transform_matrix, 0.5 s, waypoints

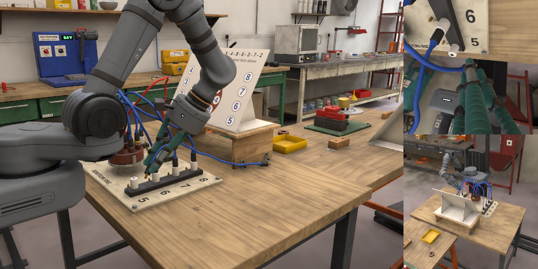R 349 -14 115, -46 36 -82, 44 -71 -55, 20. Base. Camera -45 -748 446, 58 76 -29, 79 -61 -1
matrix: 0.774 0.438 -0.457 0.349 0.610 -0.708 0.355 -0.014 -0.167 -0.554 -0.816 0.115; gripper: 0.020
base: 0.000 0.000 0.000

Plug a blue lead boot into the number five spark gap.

matrix: 0.497 0.807 -0.319 0.342 0.788 -0.265 0.556 0.009 0.364 -0.528 -0.767 0.140; gripper: 0.000
